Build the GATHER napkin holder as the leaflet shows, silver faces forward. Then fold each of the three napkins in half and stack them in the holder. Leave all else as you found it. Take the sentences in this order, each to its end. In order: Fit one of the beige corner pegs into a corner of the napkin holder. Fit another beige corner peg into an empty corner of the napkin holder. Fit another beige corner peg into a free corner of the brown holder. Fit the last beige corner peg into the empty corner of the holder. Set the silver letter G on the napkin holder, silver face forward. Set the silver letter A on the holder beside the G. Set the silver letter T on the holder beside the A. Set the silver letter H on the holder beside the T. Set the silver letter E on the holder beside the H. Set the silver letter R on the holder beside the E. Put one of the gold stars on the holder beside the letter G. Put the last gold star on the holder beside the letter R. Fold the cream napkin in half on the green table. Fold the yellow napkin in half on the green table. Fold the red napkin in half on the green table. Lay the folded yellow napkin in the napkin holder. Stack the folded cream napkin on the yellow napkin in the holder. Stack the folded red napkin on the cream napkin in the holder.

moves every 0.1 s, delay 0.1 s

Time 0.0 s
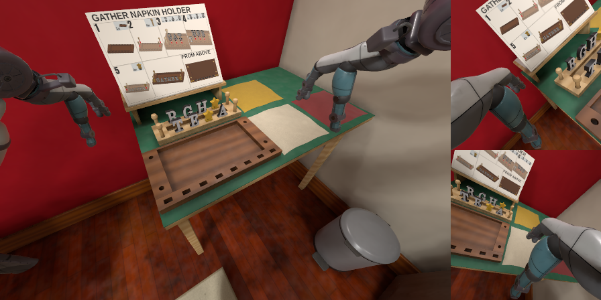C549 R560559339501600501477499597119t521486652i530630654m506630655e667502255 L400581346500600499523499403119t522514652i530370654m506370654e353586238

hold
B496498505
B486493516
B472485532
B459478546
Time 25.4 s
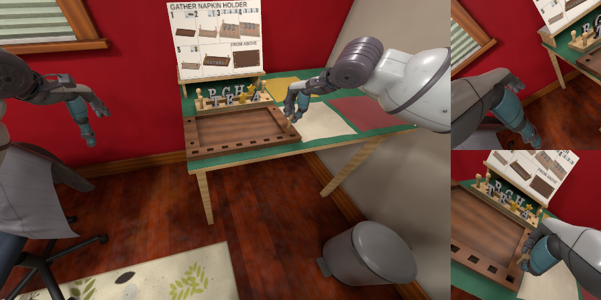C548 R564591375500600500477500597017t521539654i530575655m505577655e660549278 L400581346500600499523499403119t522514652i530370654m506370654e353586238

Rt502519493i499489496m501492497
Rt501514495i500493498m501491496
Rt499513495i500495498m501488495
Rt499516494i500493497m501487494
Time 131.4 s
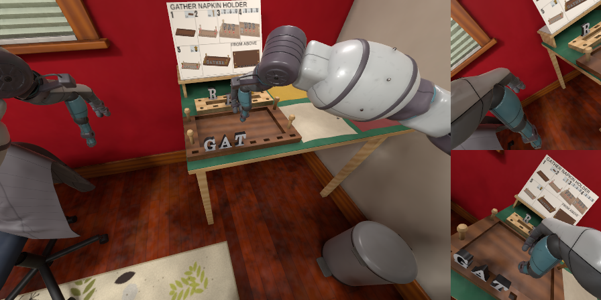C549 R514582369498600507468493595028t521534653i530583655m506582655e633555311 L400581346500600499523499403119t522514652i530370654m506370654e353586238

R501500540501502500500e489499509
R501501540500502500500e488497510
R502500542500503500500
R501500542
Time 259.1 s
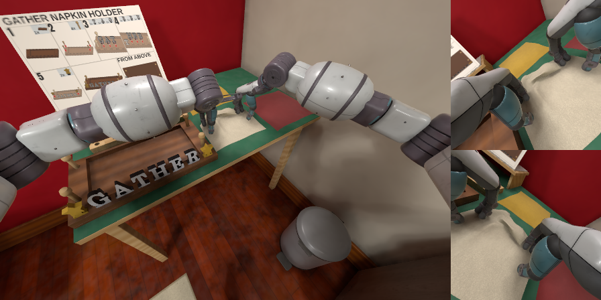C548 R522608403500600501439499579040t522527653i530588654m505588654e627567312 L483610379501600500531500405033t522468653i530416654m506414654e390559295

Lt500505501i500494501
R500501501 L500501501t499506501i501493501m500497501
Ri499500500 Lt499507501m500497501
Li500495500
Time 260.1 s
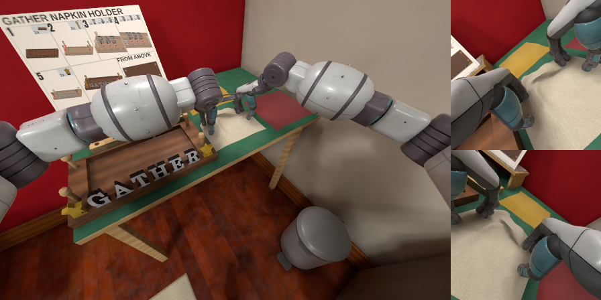C548 R522608403500600501438499579040t521528653i530588655m505588654e627567312 L483610379501600500531500405043t521474653i530409654m506411654e390559295

R500504500 L500504500t501501500
Ri500501500
R500505501
L500505501t501501500
Lm499500501
Lt501500500
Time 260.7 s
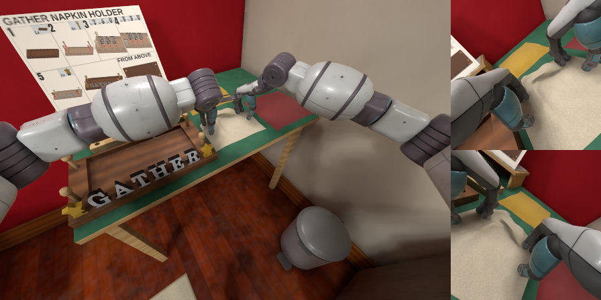C548 R522608403500600501438499579040t521528653i530588654m505588654e627567312 L483610380501600500531500405042t521474653i530412654m505411654e390559296

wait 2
Rt500503500i500498500m500498500 Lt501499500
Rt500504500i500495500m500496500
Rt500505500
Ri500495500m500496501
Rt500506500i500494500m500496501 Lt502498500m501500500
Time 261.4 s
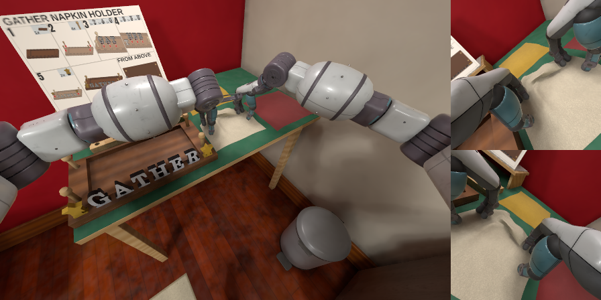C548 R522608403500600501438499579037t521528653i530586655m505585654e627567312 L483610380500600500530500405042t521474653i530412654m505411655e390559296

R500505501499500499500t500506500i500494500m500495500
Rt500506500i500498500m500494500
R500506500t500505500m500494500 L500505501499500500500t502498501
Rt500505500i500499499m500495500
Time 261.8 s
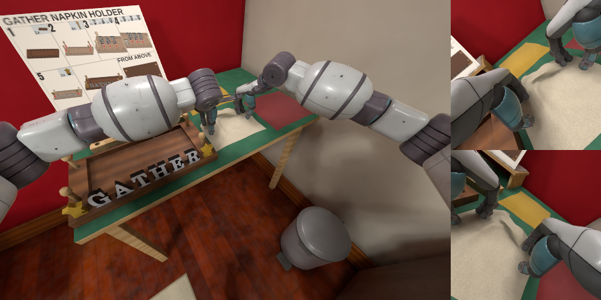C548 R522608404500600500439500579027t521534654i530584655m505579655e627567313 L483610379501600500531500405042t521474653i530412654m506411654e390559296

Rt500505500m500494500 L500505501499500500500t501497500
Rt500506500m500494500
R500506501t500501500m500494500 L500505501
R500506501499500500500m500494499 L500505500499500499500
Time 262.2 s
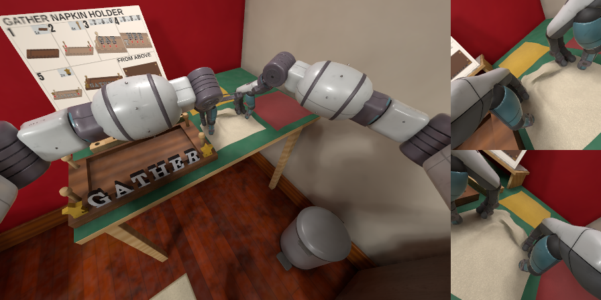C548 R522608403500600500439500579020t521538654i530583655m505572655e627567313 L483610380501600499530499405041t521472654i530412654m506411654e390559296

Rt500500499m500494499
R500505501m500494500 L500505501m499501501
R500505501500500499500m500495500 Lt500501500
Rt500506499i500498500m500500499
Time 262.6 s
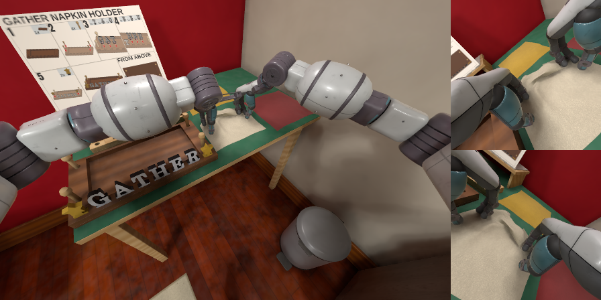C548 R522608403500600499439501579015t521538653i530583654m505564654e627567313 L483610380501600499530499405039t522471653i530412654m506411654e390559296

R500505501499500499500t501517496i500491498m501497498 Lt499501500
Rt503526491i500484495m501494496
Rt503524490i500482494m501492496
R500501501500500500500t502515493 L500501501500500500500m500500501
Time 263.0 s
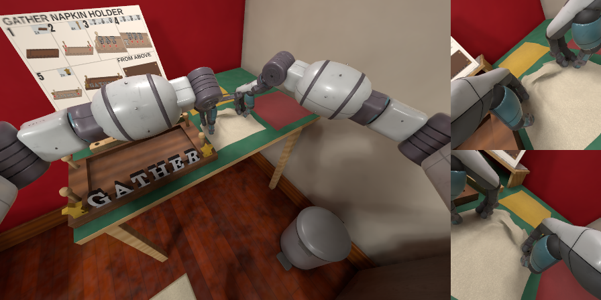C548 R522608404501600499439501579000t523554649i530575653m506560653e626567313 L483610380501600499530499405039t521472653i530412654m505412654e390559296

Rt501510496i499490497
Rt501510496i499490497m500496498 Lm501500501
Rt501511495 Lm501499501
Rt501512495i500489496m500495498
Lm500498500
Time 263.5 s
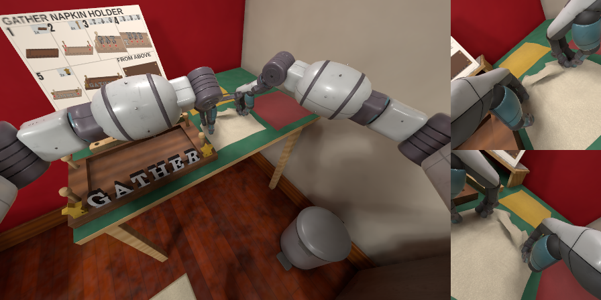C548 R522608404501600499439501579000t524558648i529572652m506556651e626567313 L483609380501600499530499405039t521472653i530412654m506413655e390559295

Rm501496499
Rt501513495i500488496
Rm501497499
Rm500496498
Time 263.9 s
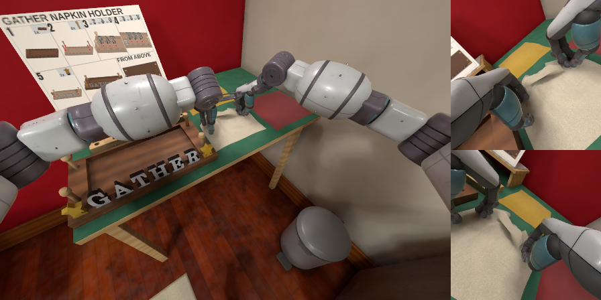C548 R522608404501600499439501579000t524559648i530572652m507555651e626567313 L483610380501600499531499405039t521472653i530412654m506413654e390559295

Rt501514494i499487496 Lm500498500
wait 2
R500501500 Lm501498501
R500499500i499487495
R500497500
